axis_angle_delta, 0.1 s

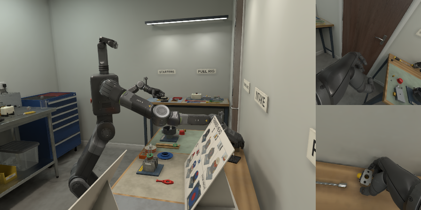R 694 -452 910, 29 29 -91, 70 -71 0, 43, tips 15 7 125, 15 86 126, 6 44 75, -10 40 66, -21 39 59. L 460 300 1102, 15 -81 -57, -98 -18 0, 28, tips 16 -17 107, 16 -77 107, 6 -44 75, -10 -40 66, -21 -39 60. Base. Camera -62 -1491 1420, 26 94 -20, 96 -27 -3

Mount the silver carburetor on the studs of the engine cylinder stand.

right position: 0.0 0.0 0.0; gripper: 3.7; thumb: 0.0 0.7 0.0; index: 0.0 -0.4 0.0; middle: 0.0 -0.1 0.0; ring: 0.0 0.0 0.0; little: 0.0 0.0 0.0
left position: 0.0 0.0 0.0; thumb: 0.0 0.1 0.0; middle: 0.0 0.0 0.0; ring: 0.0 0.0 0.0; little: 0.0 0.0 0.0
base: 0.0 0.0 0.0
